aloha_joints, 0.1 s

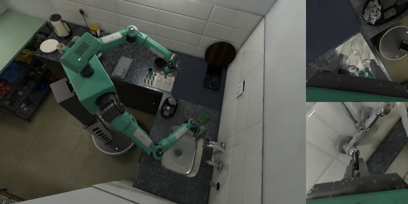R joints 23 50 -34 75 -21 -75 -46, 620 -699 969, 35 -89 -29, -83 -15 -54, 15. L joints 90 2 -107 64 -83 74 -32, 666 -60 1053, 1 -1 -100, -100 5 -1, 77. Torso joints 804. Base. Camera 64 -646 2223, 26 34 -91, 84 -54 4
[1.569, 0.040, -1.862, 1.126, -1.452, 1.294, -0.552, 0.70, 0.397, 0.876, -0.595, 1.309, -0.360, -1.301, -0.810, 0.13, 0.804, 0.000, 0.000, 0.000]

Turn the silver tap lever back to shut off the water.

[1.569, 0.039, -1.862, 1.125, -1.452, 1.294, -0.551, 0.70, 0.432, 0.867, -0.666, 1.254, -0.417, -1.352, -0.940, 0.00, 0.804, 0.000, 0.000, -0.001]
